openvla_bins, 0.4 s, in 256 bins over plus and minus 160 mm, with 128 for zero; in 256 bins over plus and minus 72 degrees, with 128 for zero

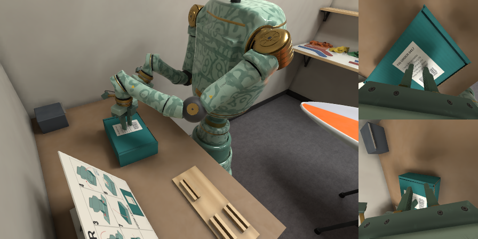R -228 -88 897, -53 80 27, 54 8 83, 30. L -232 25 829, -9 78 62, 48 -51 71, 25. Base. Camera 1422, 8 -78 -62

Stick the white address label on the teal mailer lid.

66 101 148 143 111 117 70 129 130 130 128 128 128 58 128 128 128
